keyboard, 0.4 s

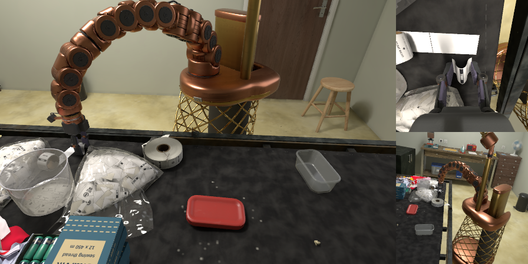R -443 592 736, 0 100 0, 20 0 98, 38. Camera 608, 1 57 82, 100 -1 0

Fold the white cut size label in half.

> d1 w4 x18
